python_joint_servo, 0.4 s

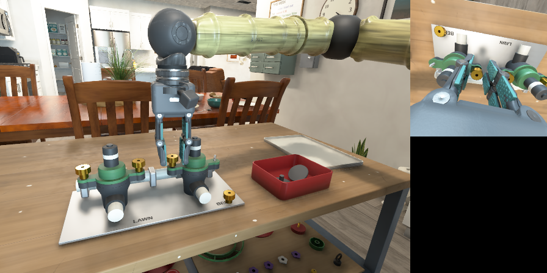R joints 98 7 85 97 98 86 -72, 633 225 918, 0 0 -100, 32 95 0, 31. Torso joints 565. Camera 221 424 1105, 79 -53 -31, -55 -83 4
arm.servo_j([1.709, 0.130, 1.491, 1.687, 1.705, 1.495, -1.265])
arm.gripper.move(0.031)
torso.move(0.565)

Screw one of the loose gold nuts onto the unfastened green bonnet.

arm.servo_j([1.700, 0.138, 1.497, 1.695, 1.692, 1.499, -1.485])
arm.gripper.move(0.019)
torso.move(0.567)
